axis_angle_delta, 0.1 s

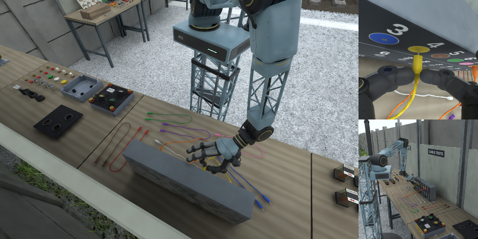R 511 417 158, 72 -29 -63, 25 -74 63, 6, tips 0 -17 159, 30 94 176, 0 12 160, -30 94 176. Camera 778 549 855, -43 -46 -78, -71 71 -3

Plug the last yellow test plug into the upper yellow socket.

position: 0.2 0.1 0.0; rotation: 0.73 -0.53 0.42 0.1; gripper: 0.0; thumb: 0.0 1.4 -0.9; index: 0.0 0.0 0.0; middle: 0.0 -2.0 -1.2; ring: 0.0 0.1 0.0
